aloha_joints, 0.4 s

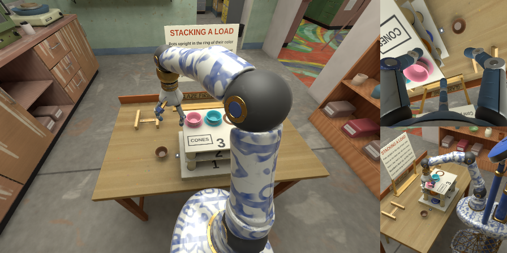R joints -3 17 24 90 -7 74 -7, 478 169 286, 1 0 -100, 82 58 1, 90, tips 0 -53 146, 46 26 147, -46 26 147. Torso joints 591. Base. Head -6 49. Camera 18 143 738, 66 -7 -75, -10 -99 0
[-0.060, 0.298, 0.411, 1.566, -0.127, 1.294, -0.127, 0.63, 0.000, -0.053, 0.146, 0.046, 0.026, 0.147, -0.046, 0.026, 0.147, 0.591, 0.000, 0.000, 0.000, -0.100, 0.849]

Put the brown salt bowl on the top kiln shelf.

[-0.162, 0.419, 0.464, 1.635, -0.201, 1.124, -0.193, 0.64, 0.000, -0.053, 0.146, 0.047, 0.026, 0.147, -0.046, 0.026, 0.147, 0.591, 0.000, 0.000, 0.000, -0.100, 0.849]
